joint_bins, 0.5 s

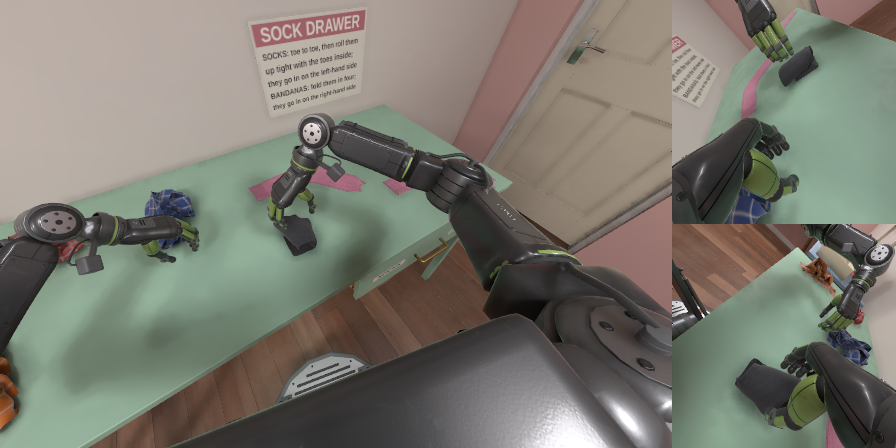R joints 71 25 -68 83 94 -81 -49, 480 -43 273, 2 -12 -99, -22 97 -12, 62, tips 15 8 124, 21 85 126, 4 85 125, -13 85 121, -28 88 109. L joints 40 51 -34 93 86 -74 -42, 490 257 232, 1 -1 -100, -41 91 -1, 38, tips 15 -20 124, 21 -73 125, 4 -73 126, -12 -73 122, -28 -76 109. Torso joints 399. Base. Head -18 52. Camera 94 -21 723, 58 -19 -79, -31 -95 0

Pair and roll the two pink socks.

128 128 128 128 128 128 128 166 128 128 128 128 128 128 128 128 128 128 128 128 128 128 128 106 155 143 137 145 135 117 102 128 128 128 128 128 128 128 128 128 128 128 128 128 128 128 128 139 106 121 128 128
